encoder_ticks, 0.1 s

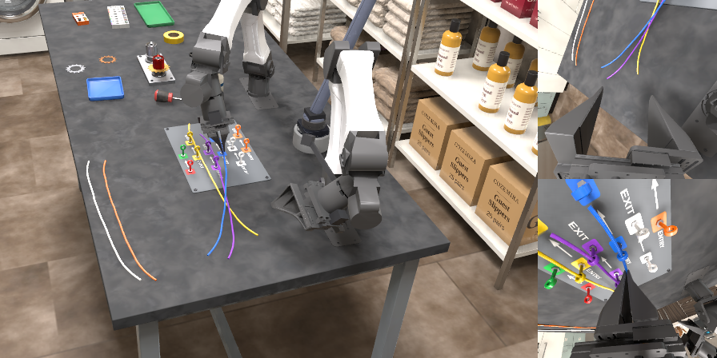R joints 54 24 93 52 71 -24, 254 30 43, -15 34 -93, -97 13 21, 2. L joints -77 -19 137 75 51 22, 199 367 113, 58 -31 -75, -81 -32 -49, 75. Camera 593 1332 940, -27 -76 -59, -95 30 6
2662,2324,3105,2638,2859,1770,2,1170,1831,3602,2901,2624,2296,75

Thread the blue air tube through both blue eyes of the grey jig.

2658,2321,3115,2632,2851,1771,0,1170,1831,3602,2901,2624,2296,75
